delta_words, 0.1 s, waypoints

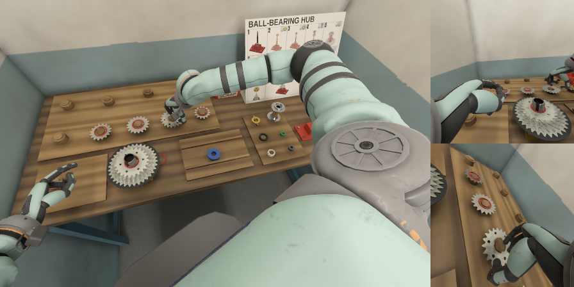R -114 528 435, 4 100 -8, -74 8 67, 21, tips 14 16 90, 13 63 91, 5 36 62. L -296 441 152, 46 71 53, 61 18 -77, 0, tips 27 -66 80, 24 -92 102, 4 -34 54. Base. Camera 578, 4 84 54, 100 -5 0

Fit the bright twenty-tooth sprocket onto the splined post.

R left 4 up 4 away 4 tipaway 10 ccw 5 tipright 7 open 1t500500501i500499500m500501499 L right 0 ccw 1t500500499i500500500m500500500 B500499500
